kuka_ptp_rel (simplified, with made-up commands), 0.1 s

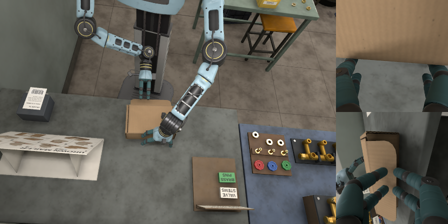R joints 33 7 -111 85 -35 -80 -71, 358 71 51, 87 20 -46, -45 -10 -89, 8, tips 19 -15 130, 19 10 128, -19 8 126, -19 -14 130. L joints 68 23 -102 47 99 -56 -56, 568 188 54, 2 -18 -98, -23 96 -17, 112, tips 19 66 131, 19 -66 131, -19 -66 131, -19 66 131. Torso joints 854. Base. Camera 934 198 1062, -46 1 -89, -21 97 12

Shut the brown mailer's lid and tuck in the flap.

R: PTP_REL {A1 0.79, A2 0.92, A3 0.92, A4 2.24, A5 2.67, A6 0.53, A7 -2.14}
R: GRIP(29.4)
